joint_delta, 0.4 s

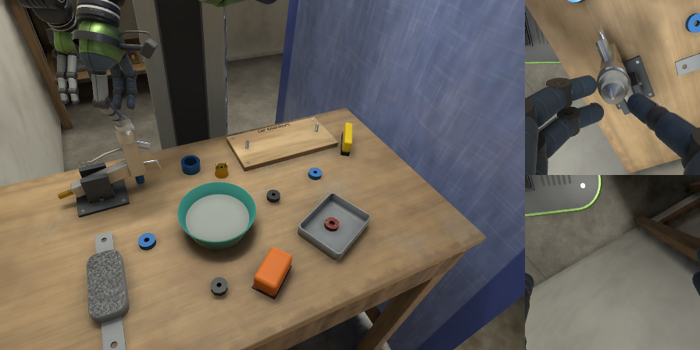R joints 0 -42 122 0 -110 0, 156 -221 106, 18 0 -98, 98 0 18, 126, tips 0 -75 146, 12 74 147, -12 74 147. L joints -46 -3 111 -25 -77 -141, 394 -43 209, 0 0 -100, 99 -11 0, 21, tips 0 21 144, 12 -21 147, -12 -14 144. Torso joints 816. Camera 923 180 563, -71 6 -70, 3 100 6

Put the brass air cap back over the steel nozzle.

R499500500500500501500i500500500m500500500 L562417633471428536520t500509501i500492500m500486502
